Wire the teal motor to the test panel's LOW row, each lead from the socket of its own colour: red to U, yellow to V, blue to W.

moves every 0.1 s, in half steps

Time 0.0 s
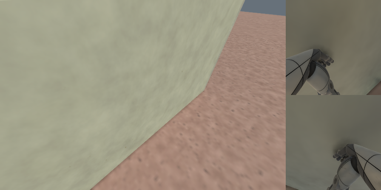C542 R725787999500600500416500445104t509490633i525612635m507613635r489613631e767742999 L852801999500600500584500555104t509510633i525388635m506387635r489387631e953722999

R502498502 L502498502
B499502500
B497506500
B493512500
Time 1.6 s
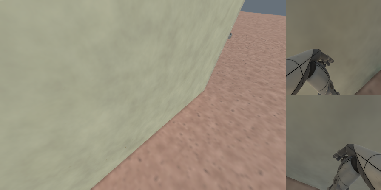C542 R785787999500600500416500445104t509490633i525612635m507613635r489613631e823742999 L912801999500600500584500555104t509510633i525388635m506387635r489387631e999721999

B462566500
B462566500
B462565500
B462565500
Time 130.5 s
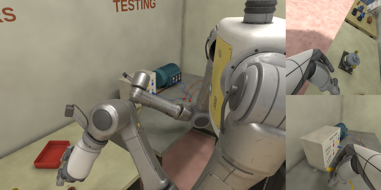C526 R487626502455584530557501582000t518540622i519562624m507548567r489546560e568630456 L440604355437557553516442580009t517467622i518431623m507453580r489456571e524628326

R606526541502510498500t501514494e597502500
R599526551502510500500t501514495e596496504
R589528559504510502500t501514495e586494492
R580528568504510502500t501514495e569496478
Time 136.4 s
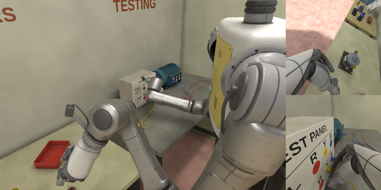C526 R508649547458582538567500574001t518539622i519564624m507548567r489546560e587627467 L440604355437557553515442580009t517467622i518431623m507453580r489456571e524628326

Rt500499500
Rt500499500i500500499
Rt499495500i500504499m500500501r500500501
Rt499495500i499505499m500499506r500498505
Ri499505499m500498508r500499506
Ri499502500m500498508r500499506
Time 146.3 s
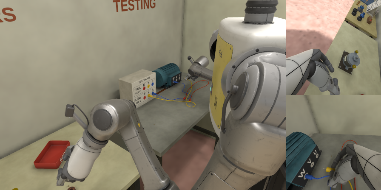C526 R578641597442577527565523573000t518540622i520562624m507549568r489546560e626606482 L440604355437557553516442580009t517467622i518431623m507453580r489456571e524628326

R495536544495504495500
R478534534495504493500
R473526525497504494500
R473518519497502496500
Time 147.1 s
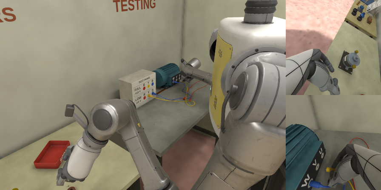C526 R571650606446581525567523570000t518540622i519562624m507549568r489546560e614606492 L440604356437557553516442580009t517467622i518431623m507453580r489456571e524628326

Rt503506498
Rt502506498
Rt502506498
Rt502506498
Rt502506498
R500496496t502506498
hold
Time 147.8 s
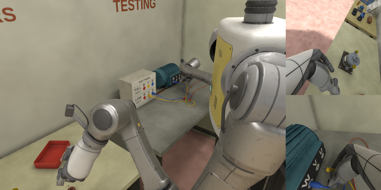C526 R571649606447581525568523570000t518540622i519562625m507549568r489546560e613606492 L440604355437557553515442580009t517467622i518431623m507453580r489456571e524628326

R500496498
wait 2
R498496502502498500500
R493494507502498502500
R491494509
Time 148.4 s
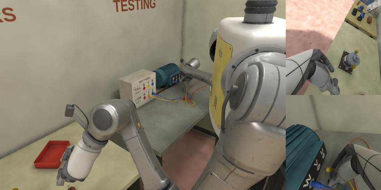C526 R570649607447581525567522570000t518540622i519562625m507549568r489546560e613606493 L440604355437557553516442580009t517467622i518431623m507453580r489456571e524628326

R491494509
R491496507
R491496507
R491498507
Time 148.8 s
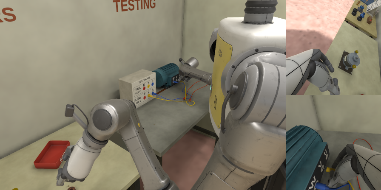C526 R568649609446580525567523570000t518540622i519562625m507549568r489546560e610605495 L440604356437557553516442580009t517467622i518431623m507453580r489456571e524628326

R491498507
R494498503
Rt502507498i501492496
R500496500502498500500t502508497i502491495
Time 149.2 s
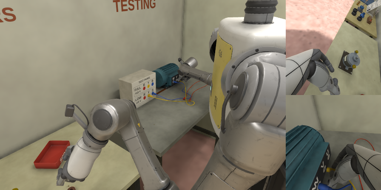C526 R567649610446580525567523570000t518540622i519562624m507549568r489546560e609605496 L440604355437557553516442580009t517467622i518431623m507453580r489456571e524628326

Rt502510496i502489494
Rt502511496i502488494
R498498500t503515494i503485492
R496498501t503520491i504481489
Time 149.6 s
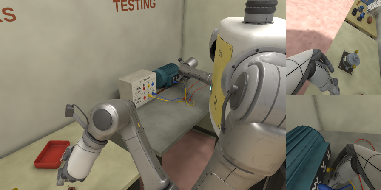C526 R567649610446580525567522571000t518540622i519562624m507549568r489546560e609605496 L440604355437557553516442580009t517467622i518431623m507453580r489456571e524628326

R493498505t503521491
R491496507i504481489
R491496507t504521490
R491496507t504521490
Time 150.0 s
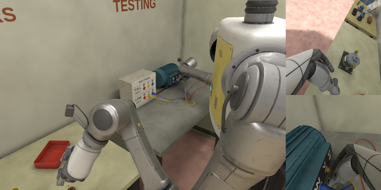C526 R566649611446580525567522571000t518539622i519561623m507549568r489546560e608605497 L440604355437557553516442580009t517467622i518431623m507453580r489456571e524628326

R491498507
R491498505
R494496503
hold
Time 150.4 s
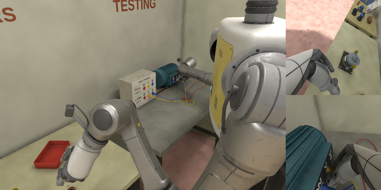C526 R565649612446580525567522571000t518539622i519561623m507549568r489546560e607605497 L440604355437557553516442580009t517467622i518431623m507453580r489456571e524628326

hold
R496498501
R500498500
R500498498
R502498496
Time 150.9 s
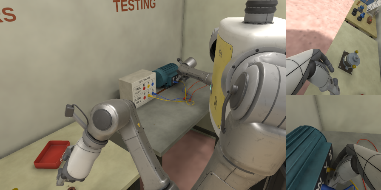C526 R565649612446580525567522571000t518540622i519561623m507549568r489546560e607605497 L440604355437557553515442580009t517467622i518431623m507453580r489456571e524628326

hold
hold
Rt503520491i503484491
Rt502513495i502489495
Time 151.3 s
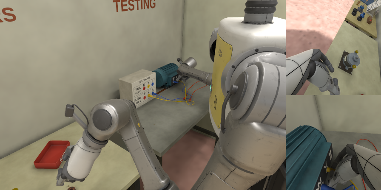C526 R565649611446580525567522571000t518540622i521561623m507549568r489546560e607605497 L440604355437557553515442580009t517467622i518431623m507453580r489456571e524628326

Rt501504499i500496499
Rt500499500i498500500
hold
R500498498t500499499i500500499
Ri500501499e501494504
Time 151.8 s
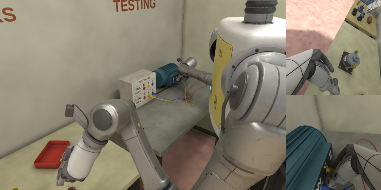C526 R565649611446580525567522571001t518538622i519562624m507549568r489546560e607605497 L440604355437557553515442580009t517467622i518431623m507453580r489456571e524628326

Rt500497500i500503500
Rt499495500i499506500m500499504r500499503
Ri499506500m500499506r500498506
Ri499503500m500500506r500497507
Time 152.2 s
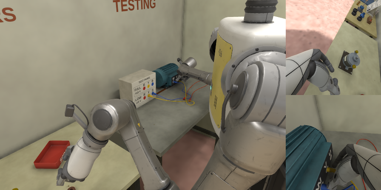C526 R565649611446580525567522571007t517534622i518567623m507548570r489546562e608604497 L440604355437557553516442580009t517467622i518431623m507453580r489456571e524628326

R502496496m500500507r500498507
R509488491502500502500m500500506r500499505
R518476484503500504500m500500502
R529462473507500509500m500500502r500500502
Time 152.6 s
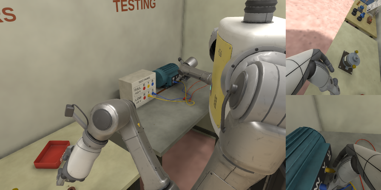C526 R567647610445579526566522571009t517533622i518569623m507548578r489543570e610605495 L440604356437557553515442580009t517467622i518431623m507453580r489456571e524628326

R537454464511496511500m500500502
R538458456511484511500
R534466456511472509500
R523480461509466505500
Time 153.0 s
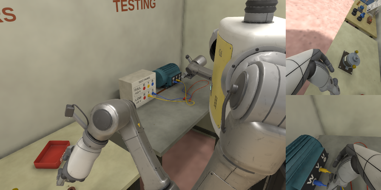C526 R573639602437573526557521579009t517532622i518569623m507547580r489543571e624604486 L440604355437557553516442580009t517467622i518431623m507453580r489456571e524628326

R514492466506462501500
R508498469504462500500e563452496
R508498471504462500500
R508498471506460501500
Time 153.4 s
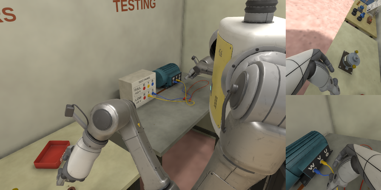C526 R575638595432572512535518592009t517532622i518569623m507547580r489543571e637596484 L440604356437557553516442580009t517467622i518431623m507453580r489456571e524628326

R508498471506460501500
R508498471506460499500
R506500470504462499500
R508500471504462499500
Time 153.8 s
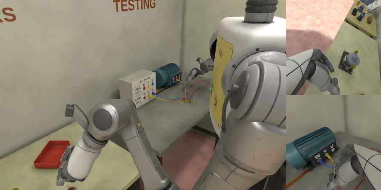C526 R576638589431573495508514599009t517532622i518569623m507547580r489543571e646583486 L440604355437557553516442580009t517467622i518431623m507453580r489456571e524628326

R508500471504462499500
R507498473504462499500
R505498472504460500500
R504498470506460501500
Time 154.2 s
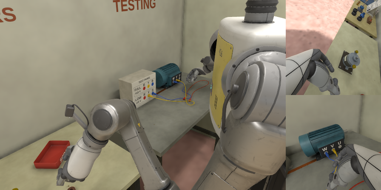C526 R578639583435573480482511598009t517532622i518569623m507547580r489543571e648575490 L440604355437557553516442580009t517467622i518431623m507453580r489456571e524628326

R502498470506460499500
R504498470504460499500
R506498470504462499500
R504498470504462500500
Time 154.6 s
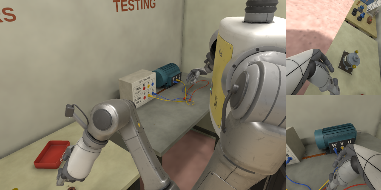C526 R578639577442575467459507591009t517532622i518569623m507547580r489543571e646578491 L440604355437557553516442580009t517467622i518431623m507453580r489456571e524628326

R504498468504462500500
R504498470504460500500
R504498470506460499500
R502498470506462499500
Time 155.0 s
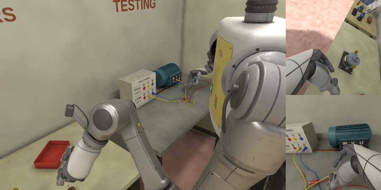C526 R579639570452576456436504576009t517532622i518569623m507547580r489543571e642579493 L440604355437557553516442580009t517467622i518431623m507453580r489456571e524628326

R502500468504462499500
R502508470504464499500
R499514472504464499500
R495524473504468500500
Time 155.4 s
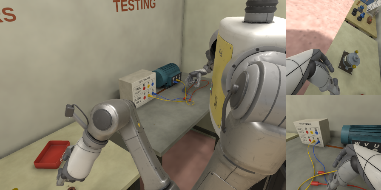C526 R580641563468579447416502554009t517532622i518569623m507547580r489543571e639580497 L440604355437557553516442580009t517467622i518431623m507453580r489456571e524628326

R495530477502472500500
R495532479502478500500
R494528483502482500500
R496522485502486500500
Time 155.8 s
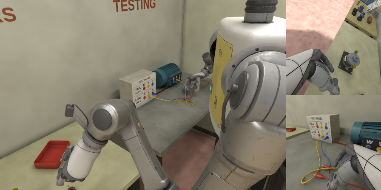C526 R579648559476579444408501540009t517532622i518569623m507547580r489543571e633583499 L440604356437557553515442580009t517467622i518431623m507453580r489456571e524628326

R497514492502490500500
hold
R500502496
R500498498
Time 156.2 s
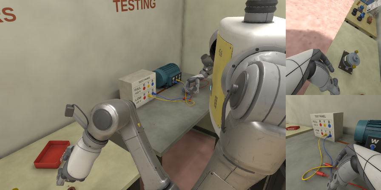C526 R579650558479580443406500535009t517532622i518569623m507547580r489543571e632584500 L440604356437557553516442580009t517467622i518431623m507453580r489456571e524628326

hold
R500498496
R497502479505502505500e521504480
R495506463509504509500
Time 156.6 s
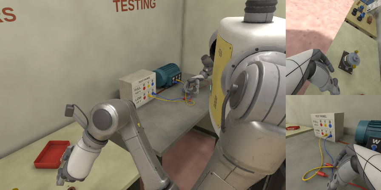C526 R578651556477581445407498536009t517532622i518569623m507547580r489543571e633584499 L440604356437557553515443580009t517467622i518431623m507453580r489456571e524628326

R494510453513506512500
R492516453511508511500
R492524465507506507500
R496528481503502504500
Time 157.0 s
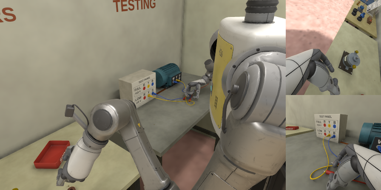C526 R576655548470582452409490539009t517532622i518569623m507547580r489543571e640589488 L440604355437557553515442580009t517467622i518431623m507453580r489456571e524628326

R497526492
R499520494
R500510496
hold
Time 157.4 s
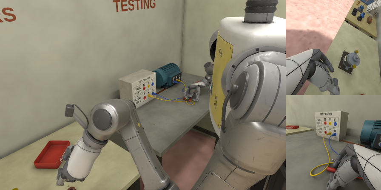C526 R576659548470582452409489539009t517533621i518569623m507547580r489543571e638591487 L440604356437557553516442580009t517467622i518431623m507453580r489456571e524628326

Rt500500501
hold
Ri500499500
R500500498500500498500t501504500i501495500
R500500498499500496500t501504500
R498500498499500496500t501504500i501495500
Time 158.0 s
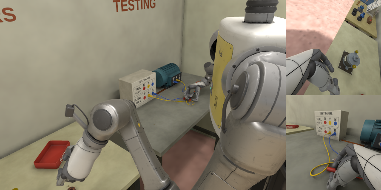C526 R576659548471583452408491539005t517535622i519565624m507547580r489543571e638591487 L440604355437557553516442580009t517467622i518431623m507453580r489456571e524628326

R498500500499500496500t500504500i500495500
R498500500497500494500t500504500i500495500
R500500500497500494500t500499500i499500500
R500500498499500496500t500505498i501494497m500500499r500501499
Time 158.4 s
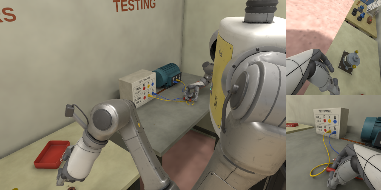C526 R575659548474583450408495539001t518538622i519563624m507547580r489543571e638590489 L440604355437557553515442580009t517467622i518431623m507453580r489456571e524628326

Rt501511496i502488494m500500496r500500497
Rt501515495i503485492
Rt501510497i502490495m500500497r500500497
Rt501511497i502489495m500500497r500500497
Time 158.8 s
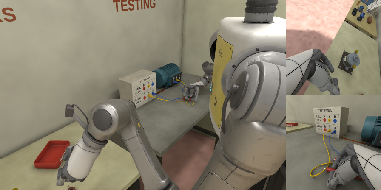C526 R575659548475583450408496539000t518539621i519561623m507548576r489543569e638590489 L440604355437557553515442580009t517467622i518431623m507453580r489456571e524628326

Rt501512496i502488494m500500497r500500497
R502496500t501512496m500500497r500500497
R511484511t501513495i503487493m500500497r500501497
R517470522500502500500t501511496i502488494m500500497r500501497
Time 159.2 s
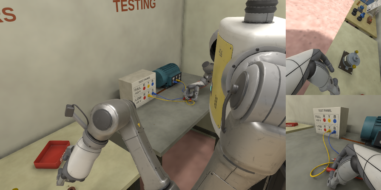C526 R576658549475583450408496540000t518539622i519561623m507548572r489544564e638589489 L440604355437557553515442580009t517467622i518431623m507453580r489456571e524628326

R522454531498514500500t500507498i501492497m500500497r500501497
R522444531496524498500t500506498i500494497m500500497
R520440531494532497500t500506498m500501497r500501498
R516444530494538499500t500506498e536468486
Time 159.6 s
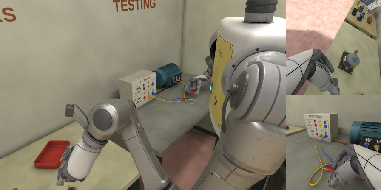C526 R580648556469582452415499553000t518539622i519562624m507548569r489545561e643584489 L440604355437557553516442580009t517467622i518431623m507453580r489456571e524628326

R514458532494540499500t500507498i501493497r500502499
R514470534496540500500t500507498
R512484536496540501500t501508497i502491496
R511492538494540501500t501510497i502490495
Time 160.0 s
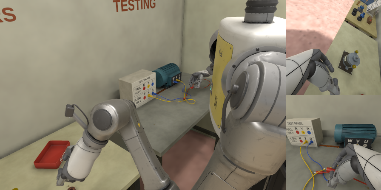C526 R582642563457580459433502574000t518539622i519561624m507549568r489547560e648580486 L440604355437557553516442580009t517467622i518431623m507453580r489456571e524628326

R509496539494538501500t501511496i502488494
R507496539494538499500t501513495i502487493
R509496537496540500500t501514494i503486492
R509496537496540500500t501514495
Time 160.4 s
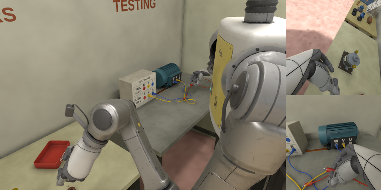C526 R583641572446578469456506590000t518539622i519561624m507549568r489547560e650578486 L440604356437557553516442580009t517467622i518431623m507453580r489456571e524628326

R509496537496540500500t501514495
R507496537494540499500t501514495
R507498537494540499500t501514495
R507498537496540500500t501514495
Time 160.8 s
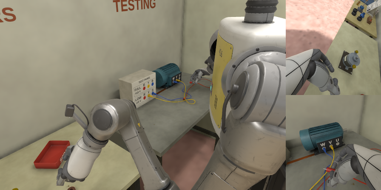C526 R585641580440577480480510597000t518539622i520561623m507549568r489547560e651575486 L440604355437557553516442580009t517467622i518431623m507453580r489456571e524628326

R507496537496540500500t501514495
R507496537496540500500t501514494
R505498539494540499500
R505498539494540499500
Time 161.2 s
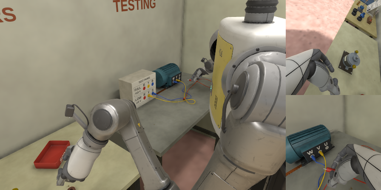C526 R586640590436577496511514598000t518539622i520561623m507549568r489547560e649579486 L440604355437557553515442580009t517467622i518431623m507453580r489456571e524628326

R505498539496540500500
R507498537496540500500
R506498535494538499500
R504498535494538499500
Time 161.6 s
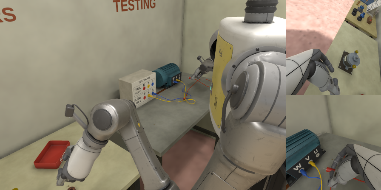C526 R587640598437577509534518592000t518539622i520561623m507549568r489547560e641588487 L440604355437557553515442580009t517467622i518431623m507453580r489456571e524628326

R500502534494534497500
R496508534495530495500
R488516535493526493500
R478524532491522493500
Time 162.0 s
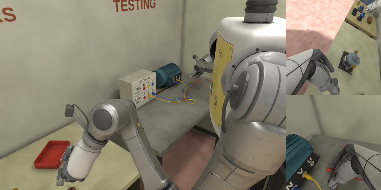C526 R587641605441579519554521581000t518539622i520561623m507549568r489547560e631594491 L440604355437557553515442580009t517467622i518431623m507453580r489456571e524628326

R472526529491518493500
R471526525493512491500
R473520521495508493500
R476512517t502512496i501489495
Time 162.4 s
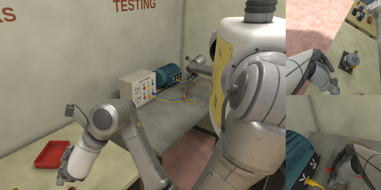C526 R581647612447582521564522574000t518539622i520561623m507549568r489547560e620596498 L440604356437557553515442580009t517467622i518431623m507453580r489456571e524628326

R484506514t502510496i500490495
R489502509t502506498i500495498
R496498503t502506498
Rt502506498
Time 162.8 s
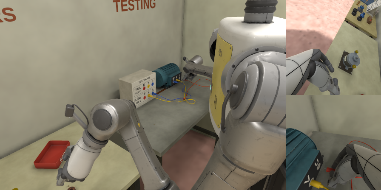C526 R578649615448583520565523573000t518539622i519562624m507549568r489547560e616596501 L440604356437557553516442580009t517467622i518431623m507453580r489456571e524628326

Rt502506498
hold
R500498498500502500500
R494496503502506500500e491500507
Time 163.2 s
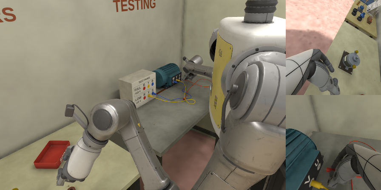C526 R577649615448583521566522572000t518539622i519562624m507549568r489547560e615596501 L440604355437557553515442580009t517467622i518431623m507453580r489456571e524628326

R487496508504510502500
R487496510
R491498509
R491496507
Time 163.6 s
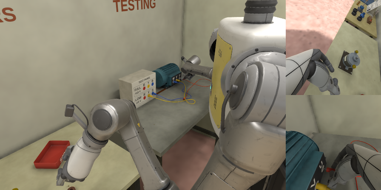C526 R575649618448582524568522570000t518539622i519562624m507549568r489547560e612597502 L440604356437557553515442580009t517467622i518431623m507453580r489456571e524628326

R491496507
R496498503
Rt502506498i501493497
Rt502508497i501491496
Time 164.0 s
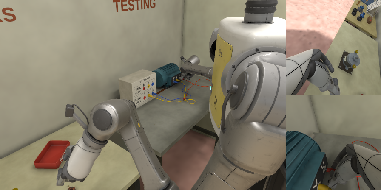C526 R574649618449582524568522570000t518539622i519562624m507549568r489547560e611596503 L440604355437557553516442580009t517467622i518431623m507453580r489456571e524628326

Rt502509497i501490495
R498496500t503513495i502487493
R496496501t504519492i504482489
R493496505t504520491i504481489
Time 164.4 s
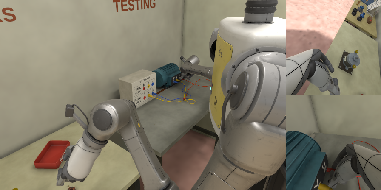C526 R573649619449582524568522570000t518539622i519561623m507549568r489547560e610596503 L440604355437557553515442580009t517467622i518431623m507453580r489456571e524628326

R491498507t504521491i504481489
R491496507
R491496507
R491498505
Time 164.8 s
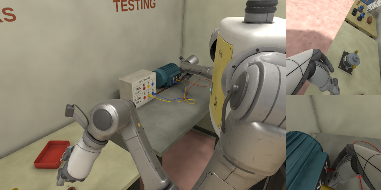C526 R572649620449582524568522570000t518539622i519560623m507549568r489547560e609596505 L440604355437557553516442580009t517467622i518431623m507453580r489456571e524628326

R494498503
R493498505
hold
hold
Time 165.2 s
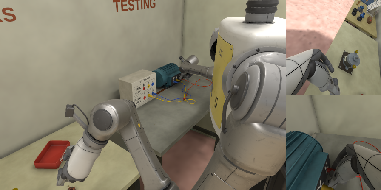C526 R572649620449582524568522570000t518539622i519560623m507549568r489547560e608596505 L440604355437557553516442580009t517467622i518431623m507453580r489456571e524628326

hold
R498498500
R500496498
R502496496
R503496494
